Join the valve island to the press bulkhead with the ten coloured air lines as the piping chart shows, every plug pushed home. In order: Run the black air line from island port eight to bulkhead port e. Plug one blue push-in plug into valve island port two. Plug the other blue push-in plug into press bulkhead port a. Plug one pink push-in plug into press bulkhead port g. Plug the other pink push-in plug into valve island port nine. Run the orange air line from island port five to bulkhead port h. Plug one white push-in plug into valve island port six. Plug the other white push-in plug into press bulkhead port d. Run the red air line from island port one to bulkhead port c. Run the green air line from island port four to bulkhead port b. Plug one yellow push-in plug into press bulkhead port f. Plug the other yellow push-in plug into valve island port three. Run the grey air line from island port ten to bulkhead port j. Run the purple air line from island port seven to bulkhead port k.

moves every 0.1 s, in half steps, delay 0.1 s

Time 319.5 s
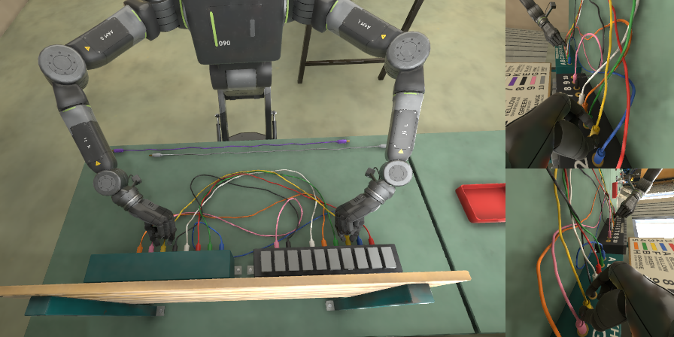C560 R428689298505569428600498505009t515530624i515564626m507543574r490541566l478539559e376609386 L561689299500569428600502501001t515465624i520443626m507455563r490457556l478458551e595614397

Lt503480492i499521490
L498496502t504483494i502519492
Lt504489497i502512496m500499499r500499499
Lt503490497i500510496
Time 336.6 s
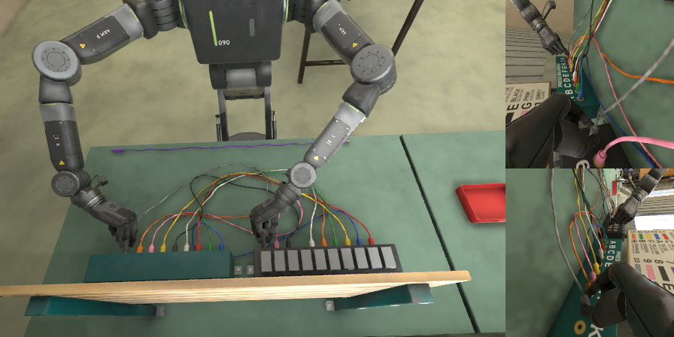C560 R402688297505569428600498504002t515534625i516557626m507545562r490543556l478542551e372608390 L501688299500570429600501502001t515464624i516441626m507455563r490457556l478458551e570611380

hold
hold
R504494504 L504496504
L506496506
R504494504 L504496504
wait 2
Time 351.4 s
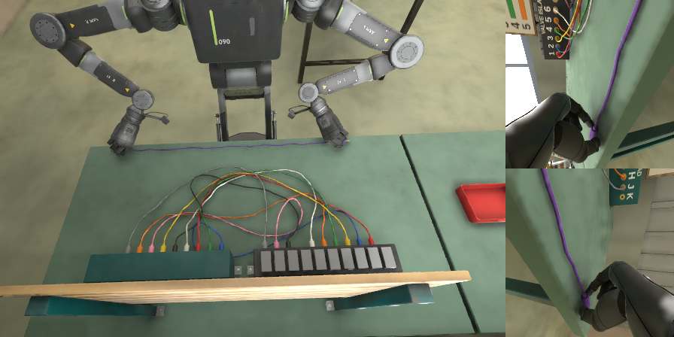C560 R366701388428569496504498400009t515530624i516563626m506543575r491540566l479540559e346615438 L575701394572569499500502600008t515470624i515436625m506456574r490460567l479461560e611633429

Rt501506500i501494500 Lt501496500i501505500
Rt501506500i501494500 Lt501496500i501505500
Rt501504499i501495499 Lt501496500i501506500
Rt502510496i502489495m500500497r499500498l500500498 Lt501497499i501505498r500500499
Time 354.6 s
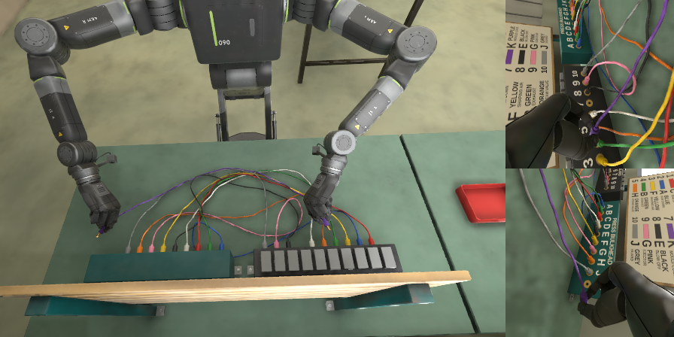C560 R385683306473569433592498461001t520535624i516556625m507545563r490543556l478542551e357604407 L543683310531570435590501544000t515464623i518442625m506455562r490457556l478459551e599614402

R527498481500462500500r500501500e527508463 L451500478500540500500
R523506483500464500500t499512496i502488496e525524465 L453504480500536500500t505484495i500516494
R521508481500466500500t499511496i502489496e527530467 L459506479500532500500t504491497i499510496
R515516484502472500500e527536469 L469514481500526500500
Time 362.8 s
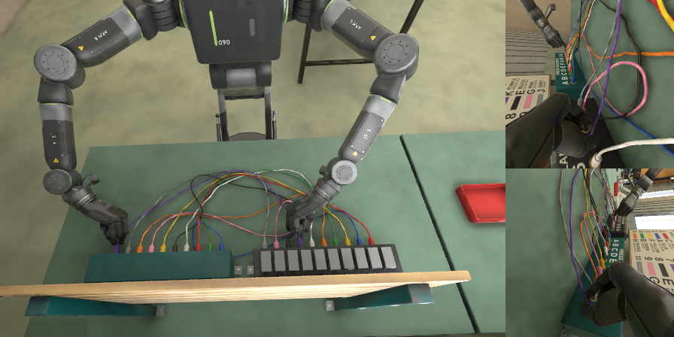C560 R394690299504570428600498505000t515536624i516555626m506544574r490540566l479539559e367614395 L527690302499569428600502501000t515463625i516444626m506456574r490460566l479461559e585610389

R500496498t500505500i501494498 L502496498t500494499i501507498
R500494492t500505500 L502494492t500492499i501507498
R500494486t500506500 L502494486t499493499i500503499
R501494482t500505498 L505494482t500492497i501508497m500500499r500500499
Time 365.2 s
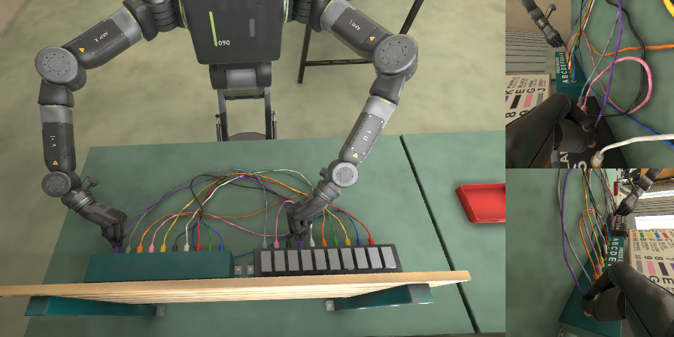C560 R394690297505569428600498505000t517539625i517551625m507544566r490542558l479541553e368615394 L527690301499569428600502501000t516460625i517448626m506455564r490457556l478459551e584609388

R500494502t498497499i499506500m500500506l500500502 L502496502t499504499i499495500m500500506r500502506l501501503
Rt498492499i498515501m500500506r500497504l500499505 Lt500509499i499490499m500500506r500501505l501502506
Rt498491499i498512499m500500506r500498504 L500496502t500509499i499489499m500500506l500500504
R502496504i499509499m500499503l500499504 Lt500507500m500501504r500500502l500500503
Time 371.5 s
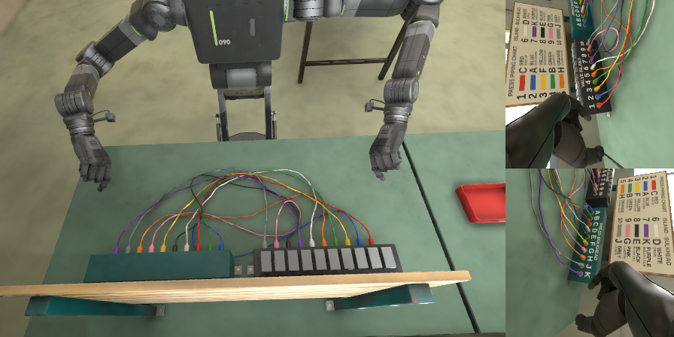C560 R378666335463569438585498447030t515516624i515578625m507544574r490540565l478539559e355648448 L592666340540569440582502558029t515484624i515422625m506457574r490459566l478461560e620607450

R498500498
hold
hold
hold
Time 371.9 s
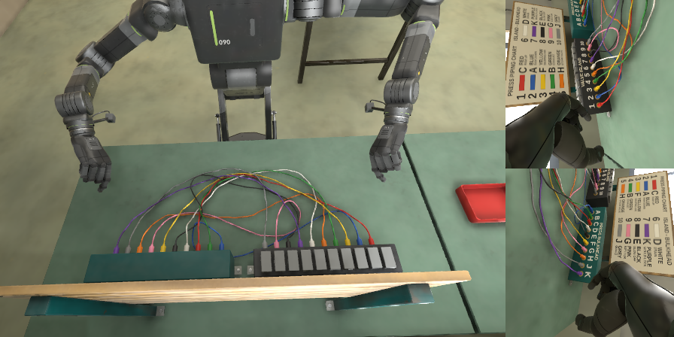C560 R378666334463569438585498447030t515516624i515578625m507544574r490540565l478539559e355648448 L592666340540569440582502558029t515484624i515422625m506457574r490459566l478461560e620607450

hold
hold
hold
hold
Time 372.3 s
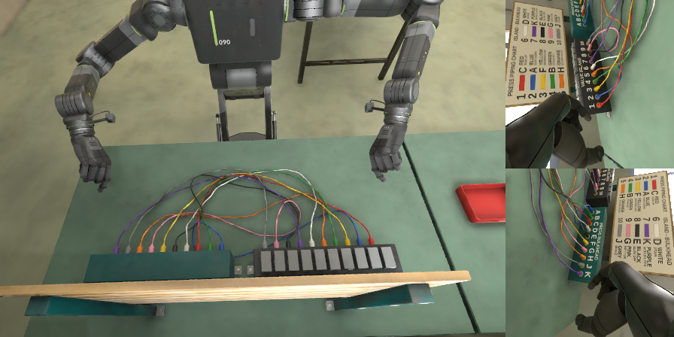C560 R378666334463569438585498447030t515516624i515578625m507544574r490540565l478539559e355648448 L592666340540569440582502558029t515484624i515422625m506457574r490459566l478461560e620607450

done
